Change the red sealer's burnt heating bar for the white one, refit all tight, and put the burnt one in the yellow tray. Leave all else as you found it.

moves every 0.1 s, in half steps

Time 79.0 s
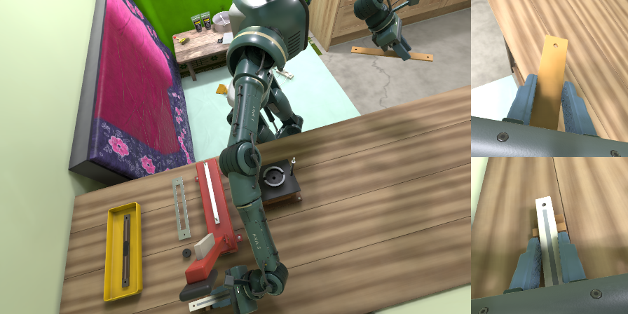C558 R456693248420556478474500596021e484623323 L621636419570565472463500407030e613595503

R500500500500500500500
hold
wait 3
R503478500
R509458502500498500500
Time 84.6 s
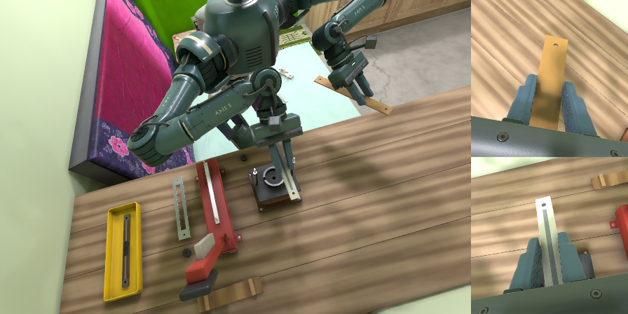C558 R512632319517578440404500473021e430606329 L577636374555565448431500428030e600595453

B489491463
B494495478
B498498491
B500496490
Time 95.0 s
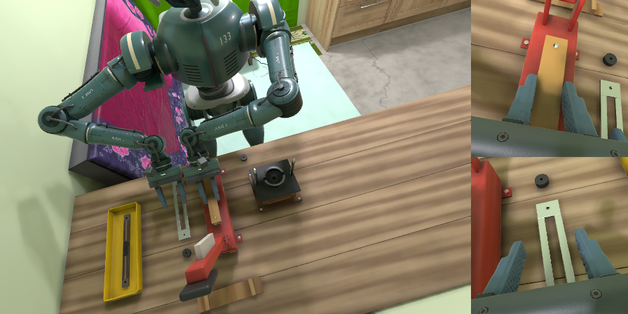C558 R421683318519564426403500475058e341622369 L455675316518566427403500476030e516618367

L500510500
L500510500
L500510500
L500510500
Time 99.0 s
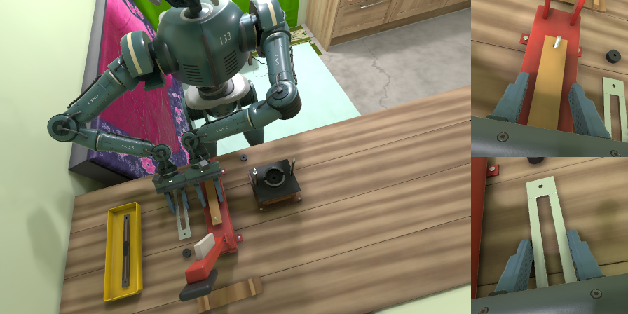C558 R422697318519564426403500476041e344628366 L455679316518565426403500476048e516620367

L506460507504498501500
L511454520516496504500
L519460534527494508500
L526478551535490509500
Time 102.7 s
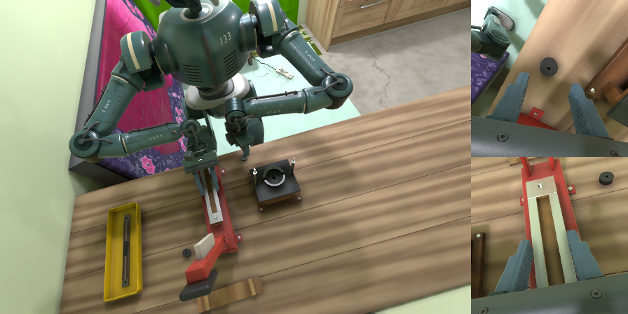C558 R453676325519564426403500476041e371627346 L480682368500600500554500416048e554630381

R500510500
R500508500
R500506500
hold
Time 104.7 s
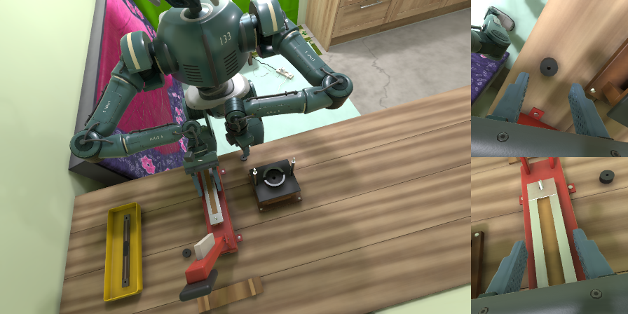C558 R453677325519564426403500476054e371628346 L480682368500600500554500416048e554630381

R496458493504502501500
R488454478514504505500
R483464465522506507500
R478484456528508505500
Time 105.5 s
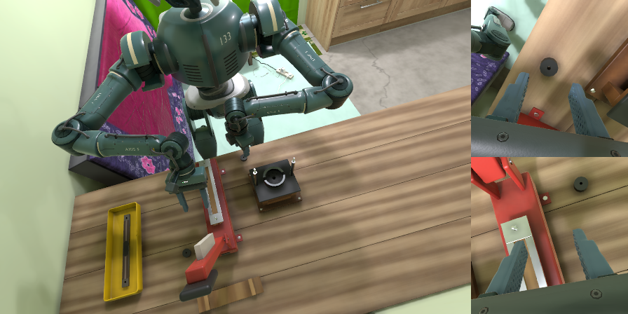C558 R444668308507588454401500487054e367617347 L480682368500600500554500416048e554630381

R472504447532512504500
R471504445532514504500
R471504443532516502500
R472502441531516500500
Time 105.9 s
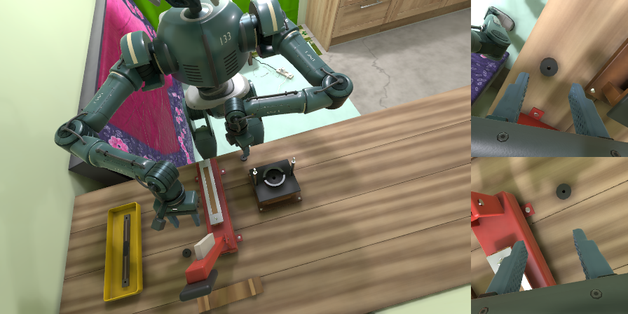C558 R438669296501597476400501497054e371616345 L480682368500600500554500416048e554630381

R470502440529518501500
R469502438529518501500
R473514445525518500500
R479540460516514500500
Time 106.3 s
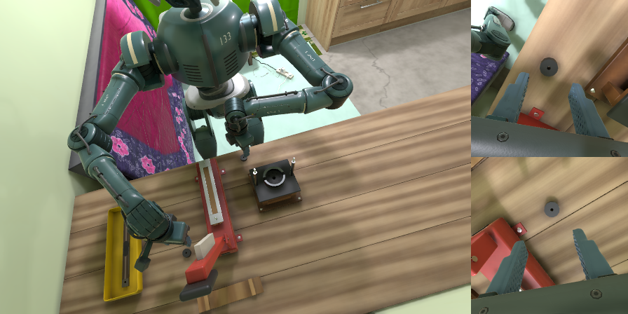C558 R434670284500600496400500509054e382616341 L480682368500600500554500416048e554630381

R485558475510508499500
R493556489
R499540496
hold
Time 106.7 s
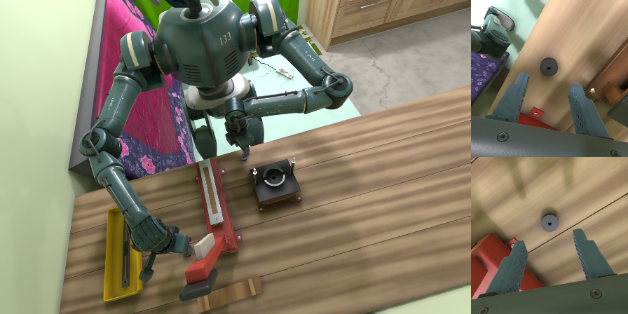C558 R432681281500600501401500512054e386621340 L480682368500600500554500416048e554630381

R500504500
hold
R498500501
R498508501500500500484 L500508500500500500490
R499524498 L498524501
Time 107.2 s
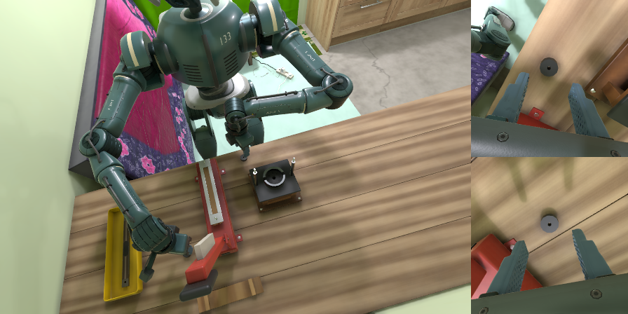C558 R432682281500600500401500512048e386622341 L480682368499600500554500416045e554631381

R499536498e506512500 L498538501501500498500
R500542500e506512500 L500542500
R500542500 L500542500
R500540500 L500540500
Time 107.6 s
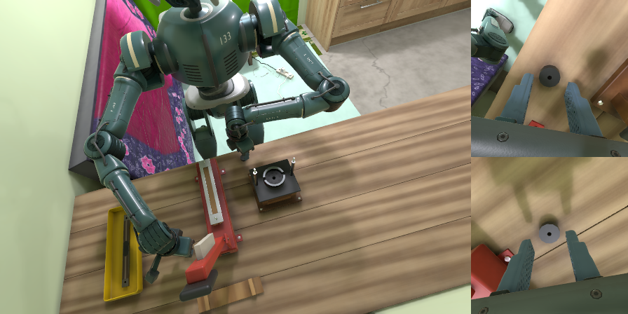C558 R432691281500600500401500512038e387625341 L480691368501600501554500416038e553635382

R500536500 L500536500
R500532500 L501530502
R500522500 L501522502
L500510500
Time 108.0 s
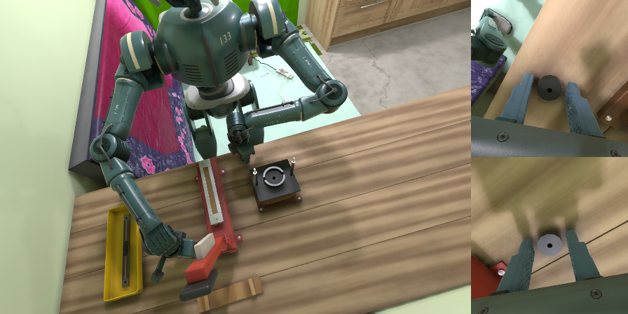C558 R432697281500600500401500512038e389628341 L480697368501600501554500416038e553638383

hold
hold
hold
R500500500500500500484 L500500500498500501484
hold
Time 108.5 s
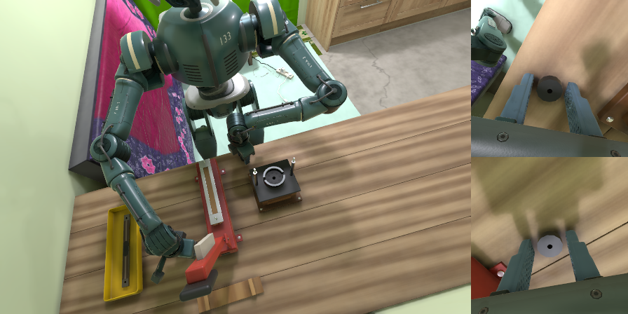C558 R432698281500600500401500512038e389628341 L480698368500600500554500416038e553638383

L500500500500500500500
hold
hold
hold
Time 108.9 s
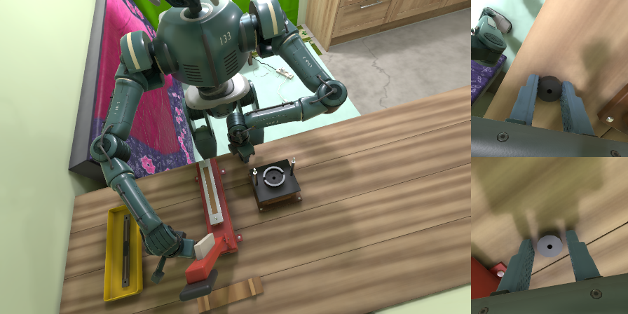C558 R432698281500600500401500512036e389628341 L480698368500600500554500416027e553638383

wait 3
R500500500500500500495
hold
hold
R500478500 L500476500500498500500
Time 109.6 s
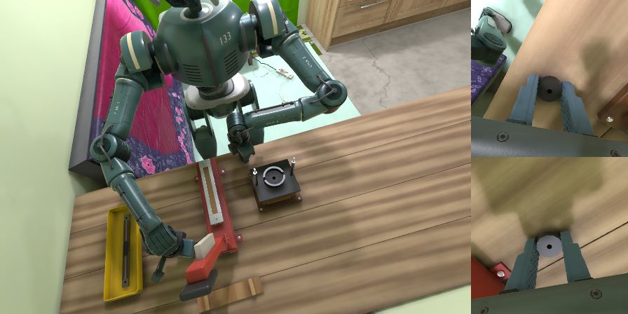C558 R432698281500600500401500512027e389628341 L480698368500600500554500416027e553638383

R502456501 L495450497500492500500
R510440508 L484434494500474500500
R521434517 L468428490500452500500
R534430528e489464499 L454428481500430500500
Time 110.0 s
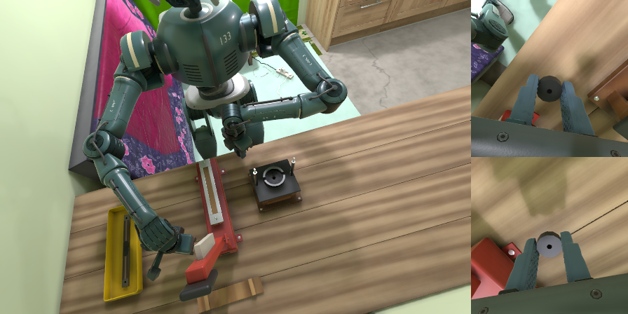C558 R433688282500600500401500512027e386624341 L477687367500600500566500425027e550634379

R545428538 L442432476500412500500e441478464
R550430541 L438434477500406500500e439468464
R552430542 L438432477500404500500e437444465
R552430542 L438434477500402500500e441438470
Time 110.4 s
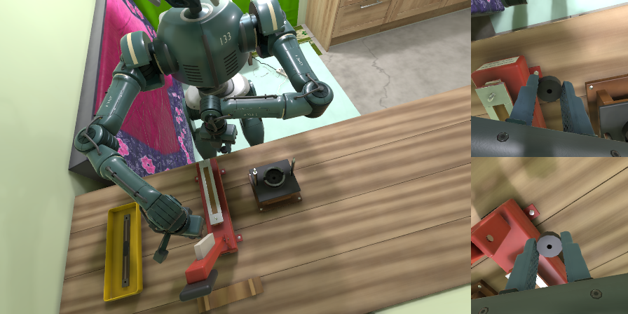C558 R443672290500600500401500512027e387616340 L465672362500600500598500480027e537626371

R552430542 L438434475500402500500e440434476
R552432542 L438434475500404500500e435438482
R549440539 L440440476498406501500e439454487
R539482531500500500500 L452480483498424501500e452482492
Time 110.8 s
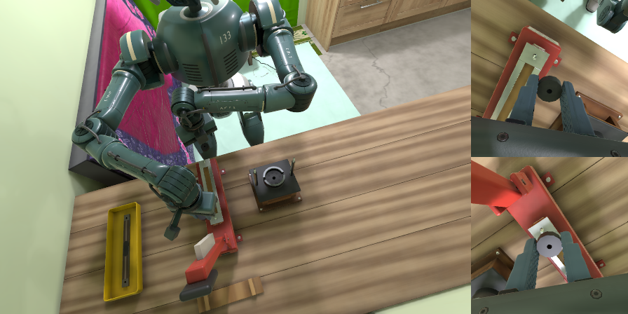C558 R455656301500600500401500512027e392609339 L450656356500600500582499558027e523613367

R523526519 L470522487500450500500
R512542507 L485540491500474500500
R504540501 L495540497
R500524500 L500526500
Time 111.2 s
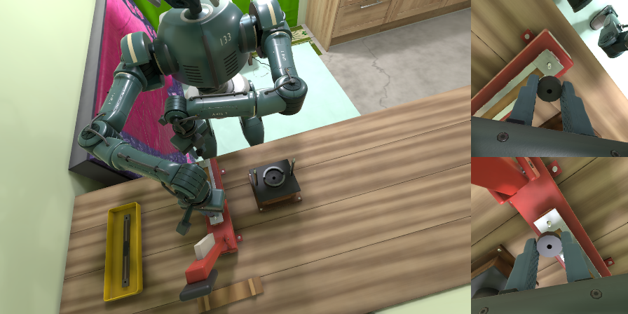C558 R459662303500600500401500512027e393613339 L445662355501600500565499576027e519616367

hold
hold
hold
R501518502 L501520502
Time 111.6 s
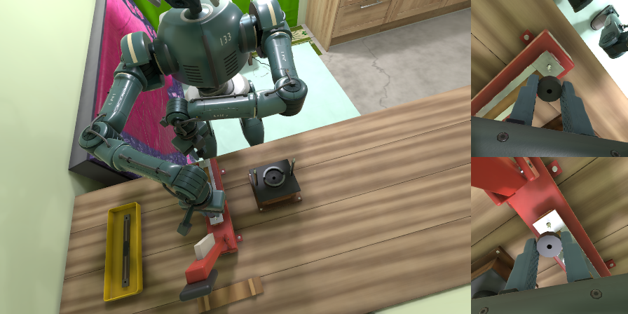C558 R459663303500600500401500512027e393613339 L445663355500600500566500575027e519617367

R501536504 L501538502
R501542502 L500542500
R500536500 L499536498
R500528500 L500528500
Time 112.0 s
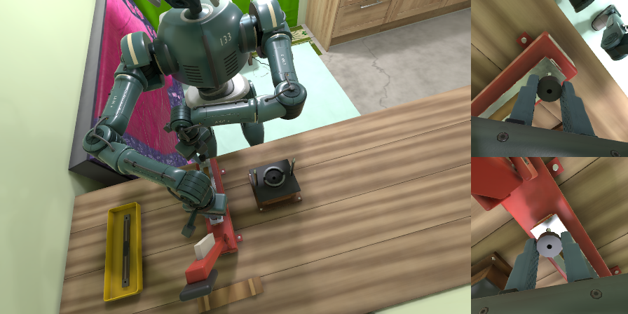C558 R459671304500600500401500512027e393617339 L445671355500600500566499575027e519621367

R500520500 L500520500
R500514500 L500514500
R500514500 L500514500
R501516502e502500499 L500514500
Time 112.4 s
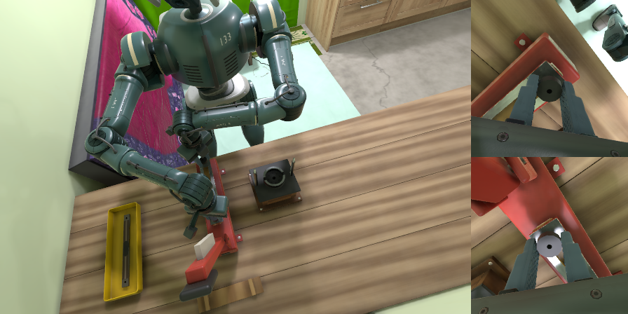C558 R459675304500600500401500512027e393619339 L445675355500600500566500575027e519623367

R501518502 L500514500
hold
hold
R501504502500512500500 L500502500500512500500
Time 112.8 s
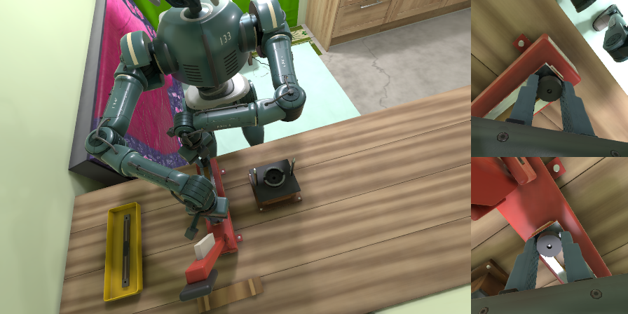C558 R459676304500600500401500512027e393619339 L445677355500600500566499575027e519624368

R501504502500528500500 L500502500498528501500
R502504501499560498500 L500502500501560502500
R502504501499592498500 L500502500501592502500
R502504501499608498500e502502499 L502502499500608500500
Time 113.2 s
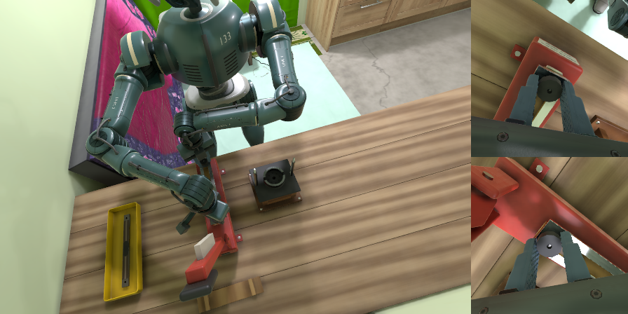C558 R459676303500600499415500553027e393620339 L445677355500600500591500541027e519623367

R502504501499610498500 L502502499500610500500
R502504499499610498500 L502502499501610502500e499486498
R502504499499610498500 L502502499501610502500
R502504499499610498500 L502502499500610500500
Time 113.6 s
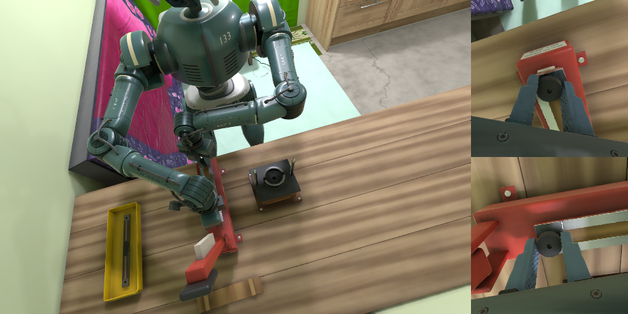C558 R459677303500600500480500598027e393621339 L445677355500600500592500462027e519621367

R502504499499610498500e500502500 L502502499500608500500
R500504500499610498500 L502502499500608500500
R500504500498610499500 L502502499500610500500
R500504500498610499500 L502502499501610502500e504488499
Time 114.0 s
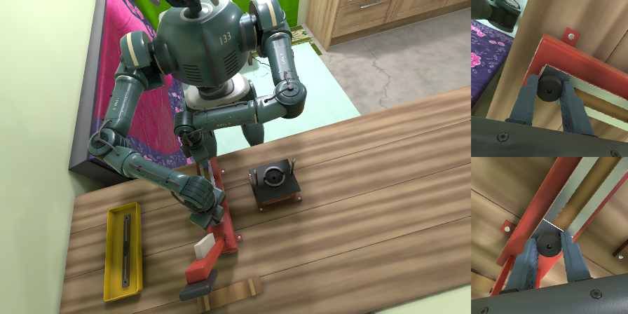C558 R459677303500600500558500581027e393622339 L445677355500600500535500406027e519620367

R500504500499610498500 L501502498501608502500
R500504500499610498500e498504501 L501502498500608500500
R500504500499610498500 L501502498500608500500
R498504501499610498500 L501502498500610500500
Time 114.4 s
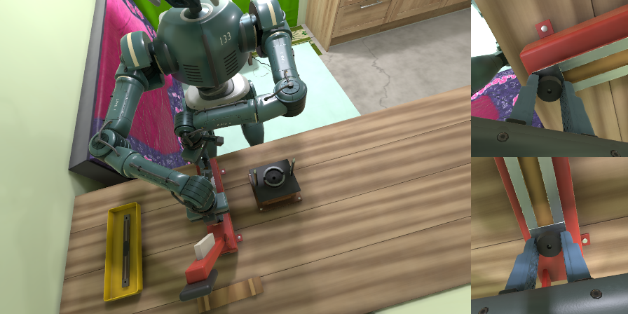C558 R459677303500600499599500513027e393623340 L445677355500600500456500410027e520618367

R498504501499608498500 L501502498500608500500
R498504501499610498500e500506500 L501502498500608500500
R499506502499610498500 L499504498500608500500
R499506502499610498500 L499504498500608500500
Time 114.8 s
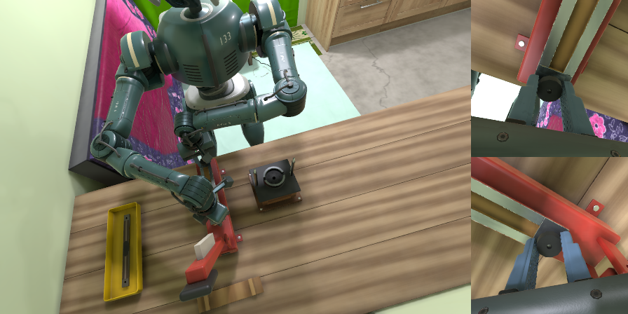C558 R459677303500600499578500437027e393624340 L445677355500600500404500471027e519618367

R499504502499610498500e498506501 L499504498500610500500e500492500
R499506502500610500500 L499504498500610500500
R499506502499602498500 L499504498500602500500
R499506502499564498500 L499504498500562500500
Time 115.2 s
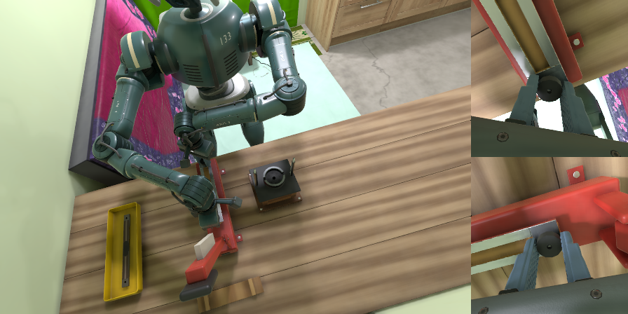C558 R459677303500600499518499402027e393626340 L445677355500600500409500541027e519617367

R499504502500524500500 L499504498500522500500
hold
hold
R500500500500500500500 L500500500500500500500
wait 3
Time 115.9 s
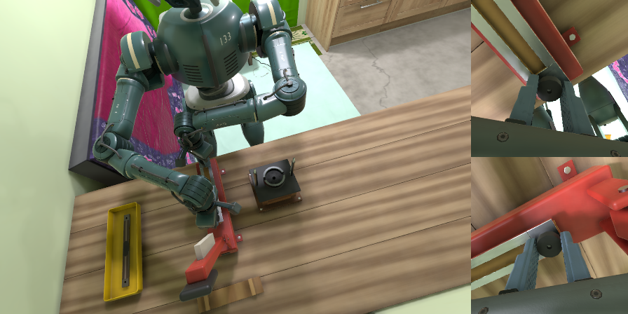C558 R459677303500600499499499400027e393626340 L445677355500600500418500557027e519617367

R498502501502454501510 L499502498500452500510
R499504502502408501509 L499502498500406500500
R501504502501390502500 L500502500499390498500
R500500500500390500500e498488499 L501502502499388498500e499498498
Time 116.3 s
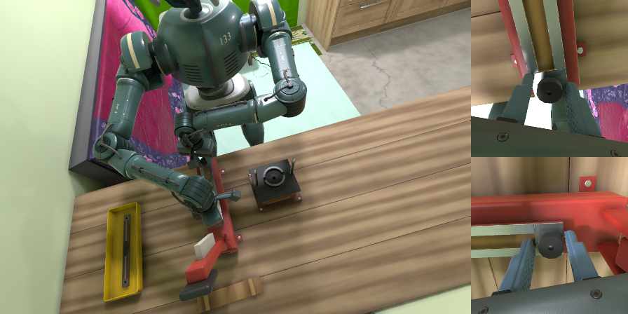C558 R458677304500600500551500414036e393626340 L445677354500600500400500506037e519618367

R500498500500390500500 L500500500500388500500
R500498500501390502500 L500498500500390500500
R502500499502388501500 L500500500500390500500
R500500500502390501500 L500500500499390498500
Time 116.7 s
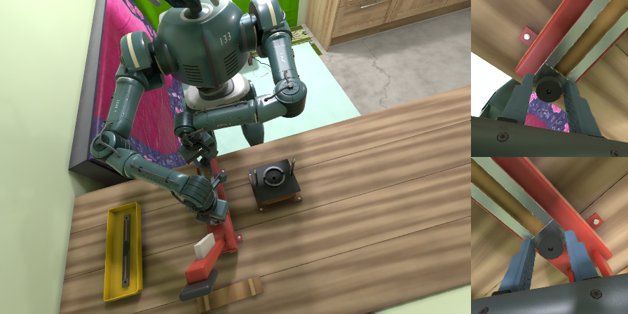C558 R459677304500600500595500470036e393624340 L445677355500600500422500437037e519619367

R500500500501390502500e499488498 L500500500499388498500e498502501
R499500498500388500500 L500500500500390500500
R500500500500388500500 L500500500500390500500
R500500500501390502500 L500500500500388500500
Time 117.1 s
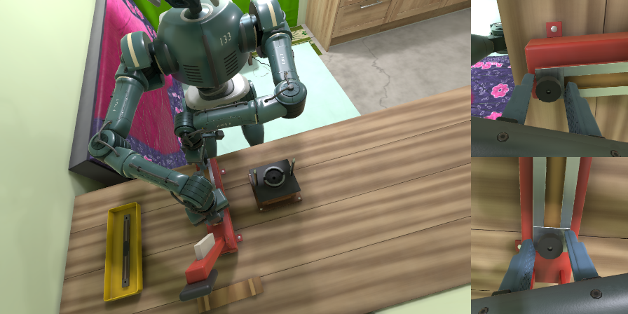C558 R459677304500600500580500560036e392623340 L445677354500600500504500400037e519620367

R500500500501390502500 L501500502500388500500e500500500
R500498500501390502500 L500500500500390500500
R500498500501388502500e503490497 L500500500500390500500
R500500500501388502500 L500500500500390500500
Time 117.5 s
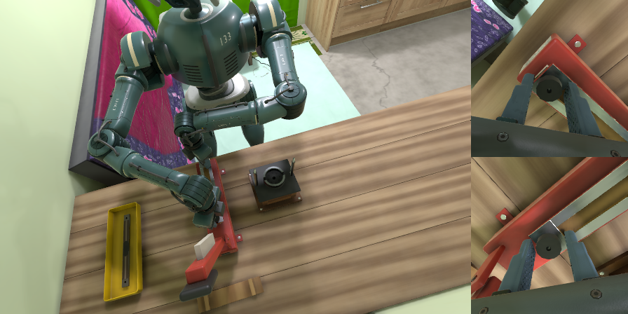C558 R459677304500600500510501600036e392622339 L445677355500600500577500436037e519621367

R502500499502388501500 L500498500500388500500
R500500500502390501500 L500498500500388500500
R500500500500390500500e500492500 L501500502502388499500e498508501
R500500500500388500500 L500500500500390500500
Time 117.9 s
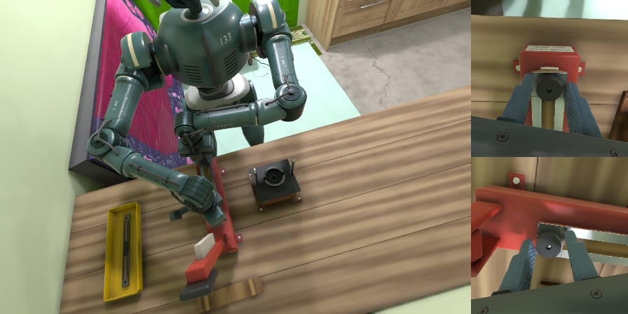C558 R459677304500600500433500574036e392621339 L445677355500600500599500515037e519624367

R500500500501388502500 L500500500500390500500
R500500500501398502500 L500502500500396500500e498508501
R500500500500436500500 L500500500500434500500
R500500500500476500500
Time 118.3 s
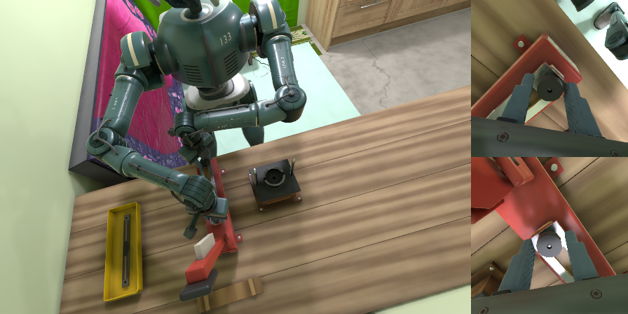C558 R459677304500600500401500514036e392620339 L445677355500600500567500575037e519625368

L500500500500498500500
hold
hold
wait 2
L498500501
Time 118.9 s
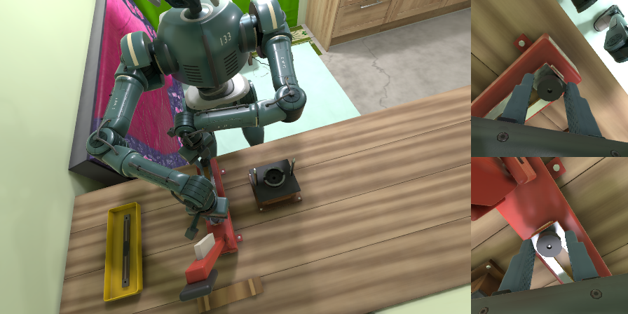C558 R459677304500600500401500512036e393620339 L445677355500600500566500575037e519625368

hold
hold
hold
R500500500500512500486 L500500500500510500486
R500500500500528500500 L500500500500528500500
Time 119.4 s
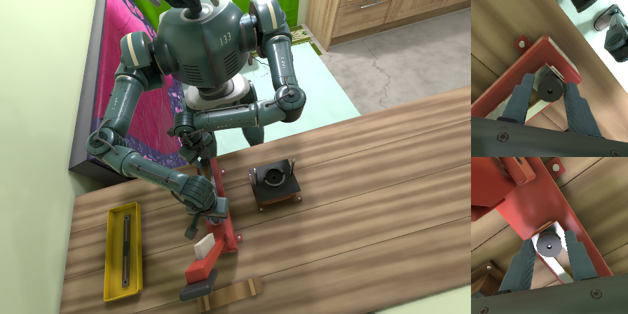C558 R459677304500600500401500516031e393620339 L445677355500600500568500573032e519625368

R500500500500560500500e500494500 L500500500500560500500
R500500500499592498500 L499500498500592500500
R500500500499606498500 L499500498500606500500
R500500500499608498500 L499500498500608500495
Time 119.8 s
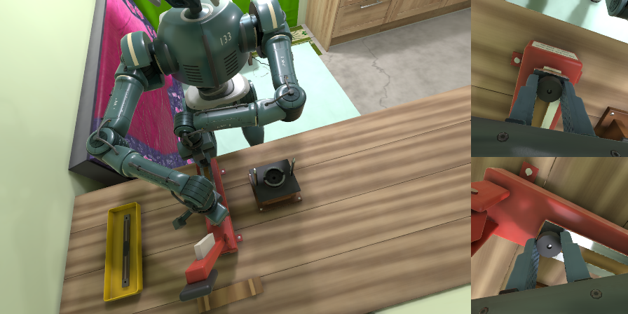C558 R459677304500600500427500569027e393620339 L445677355500600500598500522027e519624367

R500500500499608498500e500502500 L499500498500608500500e499484498
R498500501499608498500 L499500498501608502500
R498500501498608499500 L499500498501608502500
R498500501498610499500 L499500498500610500500
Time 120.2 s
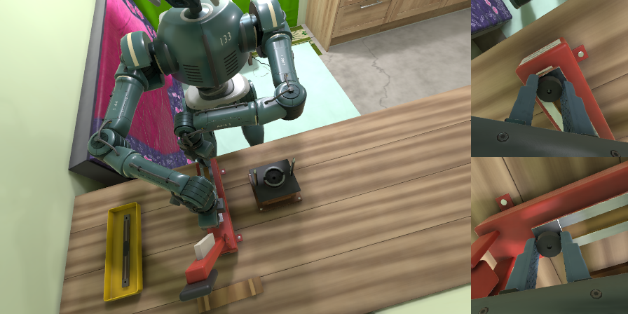C558 R459677303500600500500500600027e393622339 L445677355500600500583500444027e519622367

R498500501498610499500e496502501 L498500499498608501500
R499500502500608500500 L498500499501608502500
R499500502500608500500 L498500499501610502500e498490499
R499500502499608498500 L498500499501610502500
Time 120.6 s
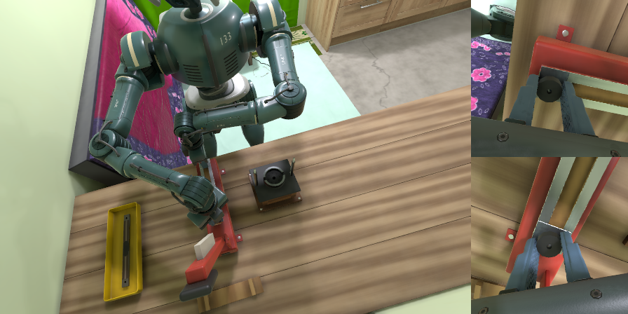C558 R459677303500600500566500575027e393623340 L445677355500600500525500403027e519620367

R499500502499608498500e496502501 L498500499501608502500
R499500502500610500500 L498500499501608502500
R499500504500608500500 L498500501501608502500
R501500504499608498500 L498500501501608502500
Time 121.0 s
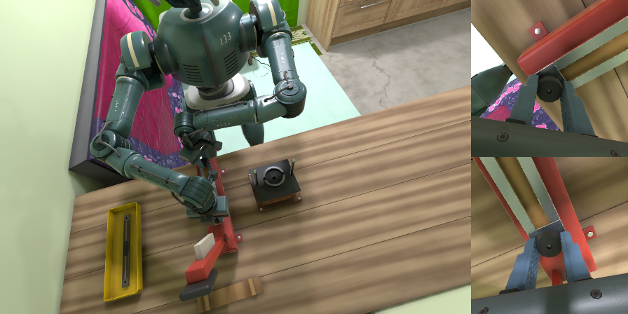C558 R459677303500600500600500503027e393624340 L445677355500600500447500415027e519619367

R501500504499608498500e498504501 L498500501501608502500e500490500
R501500504499608498500 L498500501501608502500
R501500504499610498500 L498500501498610501500
R501500504499610498500 L498500501499610502500
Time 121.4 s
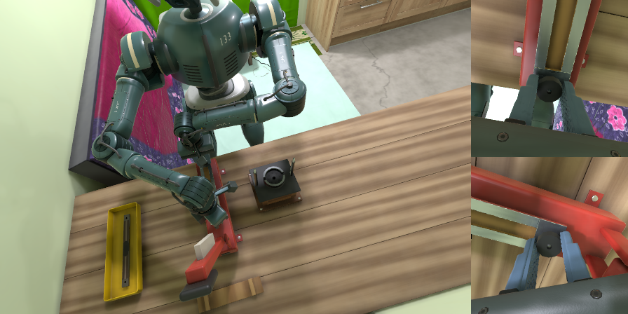C558 R458677303499600500563500422027e393625340 L445677355500600500400500491027e519618367

R503500503498608499500e500502500 L498500501501610502500
R502500501498600499500 L498500501501602502500
R502500501499564498500 L500500500500564500500
hold
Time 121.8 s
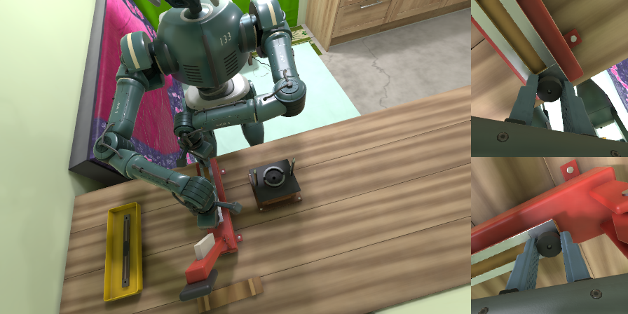C558 R458677303499600500503500400027e394626340 L445677355500600500415500553027e519618367

hold
R502500501499500498500
hold
hold
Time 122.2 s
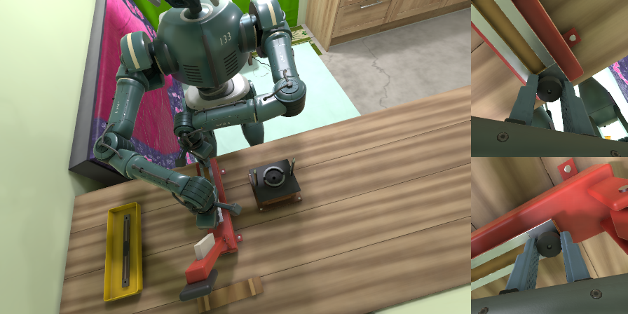C558 R458677303499600500498500400027e394626340 L445677355500600500418500557027e519618367

R502500501499452498510 L500500500500454500510e500498500
R502500501499406498500 L500500500500408500509
R501500502500388500500 L500500500500390500500
R500500500501390502500 L500500500500390500500e500500500
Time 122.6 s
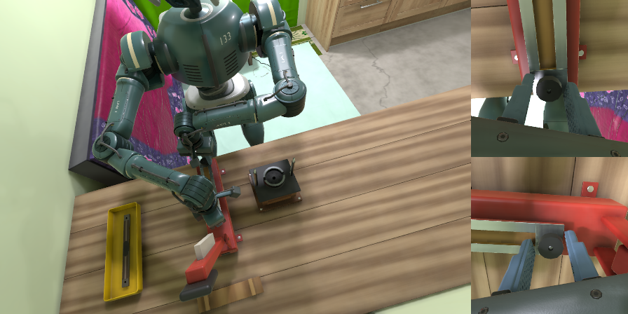C558 R459677304500600500560500420037e393625340 L445677355500600500400500495036e519618367

R499500498501390502500 L500500500500388500500
R499500498502388499500 L500500500500388500500
R500500500502390499500e498490499 L500500500500390500500
R500500500501390502500 L500500500499390498500
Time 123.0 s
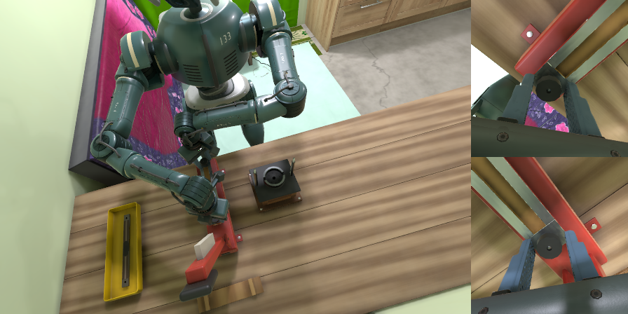C558 R459677303500600500600500490037e393624340 L445677355500600500437500423036e519619367

R500500500501388502500 L500500500499388498500e500498500
R500500500501388502500 L500500500500388500500
R500500500500390500500 L500500500500390500500
R500500500502390501500e496490501 L500500500500390500500
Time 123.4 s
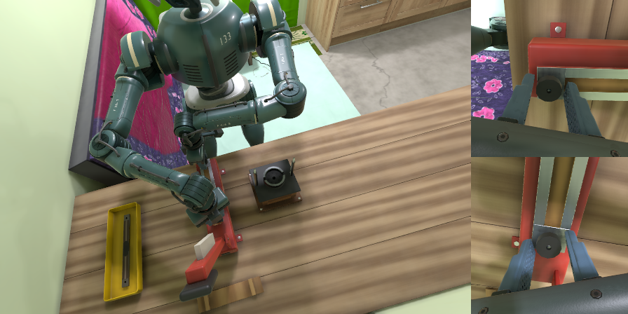C558 R459677303500600499580500559037e393623340 L445677355500600500505500400036e519620367

R498500501502388501500 L498500501500388500500
R500498500500388500500 L500500500500388500500
R500500500500390500500 L500500500500390500500e500504500
R500500500501390502500 L500500500500390500500
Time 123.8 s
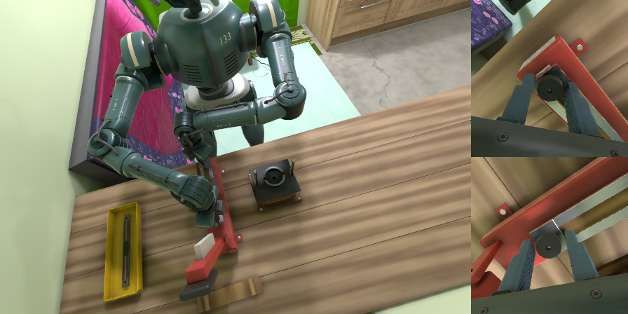C558 R459677304500600500499500600037e392622339 L445677355500600500583500445036e519621367

R500500500501388502500e500492500 L500500500500390500500
R500500500501388502500 L500500500500388500500
R500500500501390502500 L500500500500388500500
R500502500501390502500 L500502500500390500500
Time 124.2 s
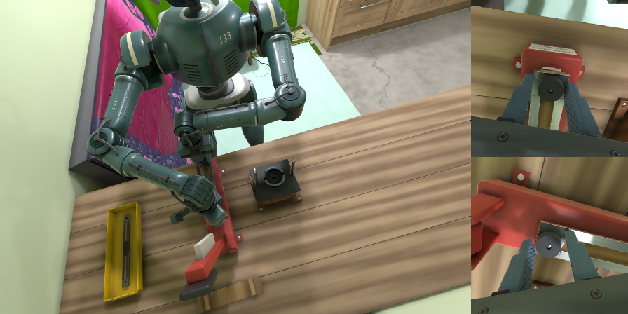C558 R459677304500600500425500566037e393621339 L445677355500600500597500525036e519623368

R500500500502388501500e499492498 L502500499500390500500e498506501
R500500500502396499500 L501500502500396500500
R500498500500436500500 L500500500500434500500
R500500500500478500500 L500500500
